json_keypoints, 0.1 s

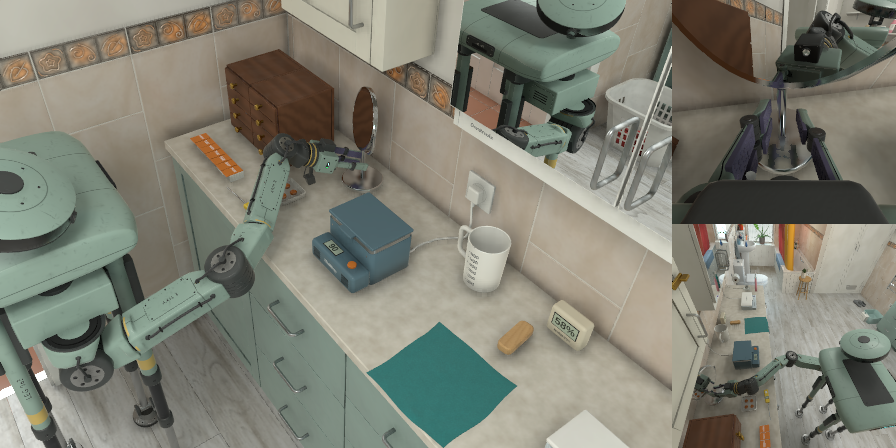R 94 833 922, 16 90 -41, 98 -18 0, 32. Camera 1259 -57 1965, -62 43 -65, 57 82 0
{"arm": {"points": [74.8, 725.3, 972.2, 69.1, 837.3, 922.4, 119.9, 828.1, 922.5]}}

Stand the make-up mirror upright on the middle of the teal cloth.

{"arm": {"points": [78.0, 741.0, 963.3, 74.2, 853.3, 915.0, 120.8, 844.9, 914.9]}}
